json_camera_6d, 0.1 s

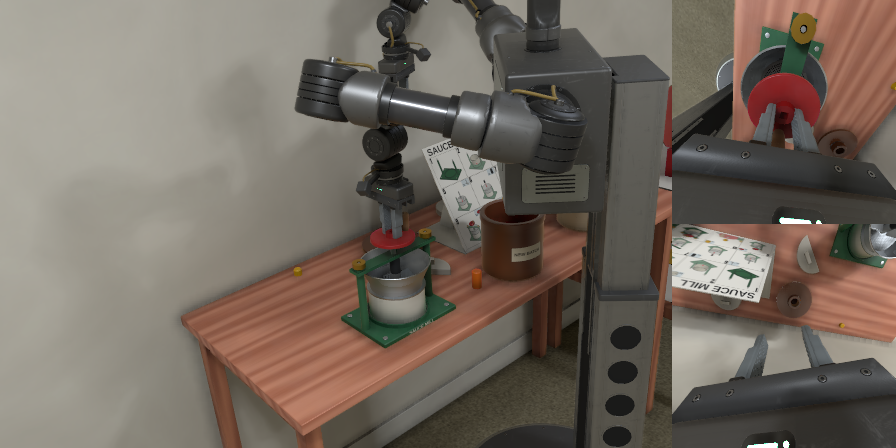R 162 -303 1768, 10 90 43, -49 42 -77, 48. L 124 14 1533, 10 90 43, -60 -29 75, 24. Base. Camera 1707, -11 -90 -43
{"right": {"position": [0.162, -0.303, 1.768], "rotation": [0.867, 0.128, -0.482, -0.488, 0.420, -0.766], "gripper": 0.048}, "left": {"position": [0.124, 0.014, 1.533], "rotation": [-0.794, 0.333, -0.508, -0.599, -0.286, 0.748], "gripper": 0.024}, "base": [0.000, 0.000, 0.000]}

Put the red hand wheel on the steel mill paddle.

{"right": {"position": [0.162, -0.303, 1.768], "rotation": [0.867, 0.128, -0.482, -0.488, 0.420, -0.766], "gripper": 0.048}, "left": {"position": [0.125, 0.019, 1.534], "rotation": [-0.794, 0.333, -0.508, -0.599, -0.287, 0.748], "gripper": 0.000}, "base": [0.000, 0.000, 0.000]}
